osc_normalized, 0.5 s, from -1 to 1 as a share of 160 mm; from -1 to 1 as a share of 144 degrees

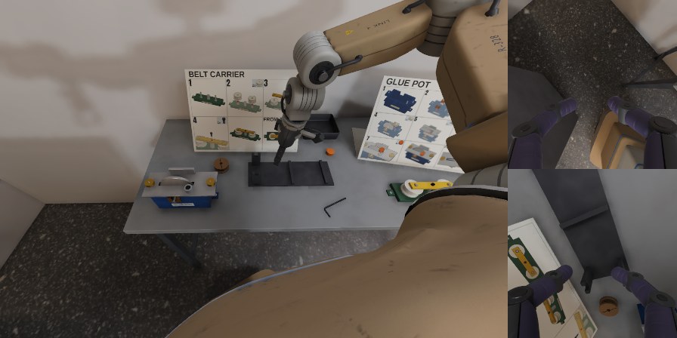R 404 -308 978, 19 -1 -98, -60 79 -13, 46, tips 0 -32 146, 0 30 147. L 350 431 1021, 32 14 -94, 41 -91 0, 36, tips 0 27 146, 0 -26 146. Base. Head -29 53. Camera 83 -35 1440, 53 -29 -80, -48 -88 0

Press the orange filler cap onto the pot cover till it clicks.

[-0.003, -0.110, -0.020, -0.015, -0.004, 0.049, 0.28, 0.000, 0.000, 0.000, 0.000, 0.000, 0.000, 0.002, 0.001, -0.001, 0.000, 0.000, 0.000, 0.42, 0.000, 0.000, 0.000, 0.000, 0.000, 0.000, 0.002, 0.000, 0.000, 0.000, 0.000]
